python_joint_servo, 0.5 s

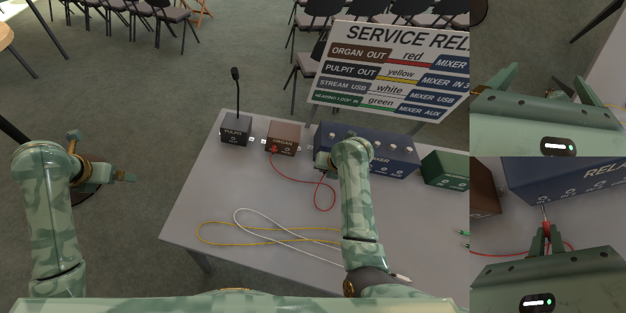R joints 17 2 6 96 27 -102 40, 505 -315 49, 40 -13 -91, -27 -96 2, 14. L joints 7 10 16 123 63 -131 39, 417 354 133, 42 0 -91, -1 -100 -1, 110. Torso joints 409. Base. Head 0 52. Camera 118 0 619, 61 0 -79, 0 -100 0
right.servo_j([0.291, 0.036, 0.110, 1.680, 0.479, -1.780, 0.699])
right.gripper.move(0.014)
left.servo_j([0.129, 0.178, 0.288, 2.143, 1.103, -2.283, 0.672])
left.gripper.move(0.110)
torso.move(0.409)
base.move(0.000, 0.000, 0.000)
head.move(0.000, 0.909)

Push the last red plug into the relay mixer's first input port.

right.servo_j([0.322, 0.052, 0.115, 1.636, 0.484, -1.764, 0.686])
right.gripper.move(0.000)
